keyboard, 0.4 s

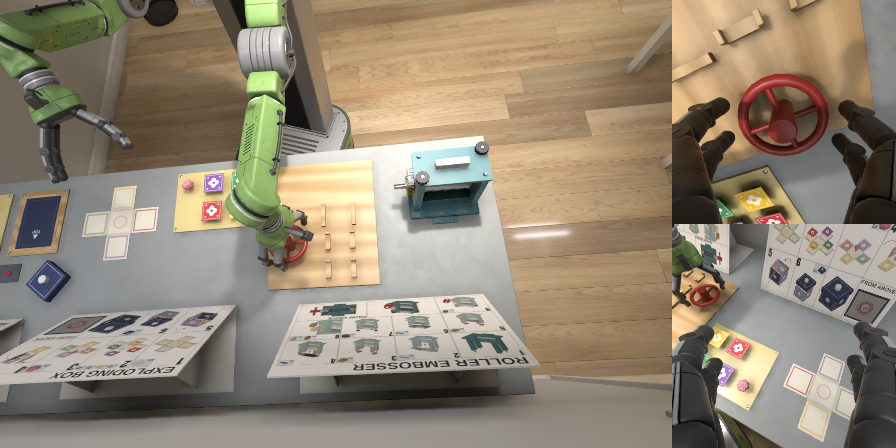R -582 652 397, 36 62 -70, -87 -5 -49, 126, tips 18 -74 147, 18 74 147, -18 74 147, -18 -74 147. L -218 866 272, 0 100 1, -37 1 -93, 102, tips 19 59 147, 18 -59 147, -18 -59 147, -18 59 147. Base. Camera 918, -11 94 34, 99 12 0

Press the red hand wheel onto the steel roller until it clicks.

L> f9 x1
